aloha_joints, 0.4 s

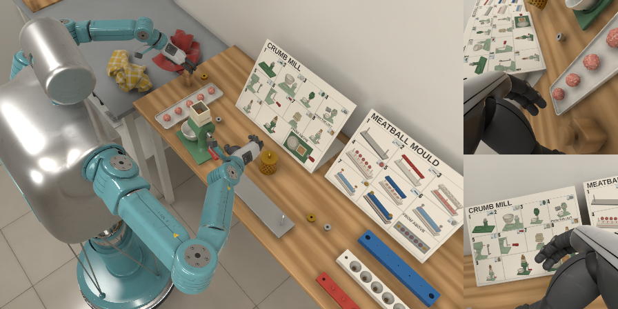R joints 65 94 -76 135 34 -23 116, 439 -267 1086, 30 73 -61, 93 -37 2, 63, tips 15 8 124, 24 86 125, 7 86 125. L joints 63 50 -64 95 72 -48 -41, 570 220 973, 40 14 -91, -32 95 0, 64, tips 15 -7 124, 24 -86 125, 6 -86 125. Torso joints 358. Base. Camera -84 -828 2150, 37 42 -83, 76 -65 1
[1.105, 0.871, -1.120, 1.654, 1.259, -0.845, -0.708, 0.66, 0.015, -0.007, 0.124, 0.024, -0.086, 0.125, 0.006, -0.086, 0.125, 1.130, 1.634, -1.335, 2.358, 0.586, -0.402, 2.028, 0.66, 0.015, 0.008, 0.124, 0.024, 0.086, 0.125, 0.007, 0.086, 0.125, 0.358, 0.000, 0.000, 0.000]

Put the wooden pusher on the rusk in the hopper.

[1.088, 0.863, -1.124, 1.636, 1.244, -0.824, -0.709, 0.66, 0.015, -0.007, 0.124, 0.024, -0.087, 0.126, 0.006, -0.086, 0.125, 1.130, 1.633, -1.335, 2.357, 0.586, -0.402, 2.029, 0.66, 0.015, 0.007, 0.124, 0.024, 0.086, 0.125, 0.007, 0.086, 0.125, 0.359, 0.000, 0.000, 0.000]
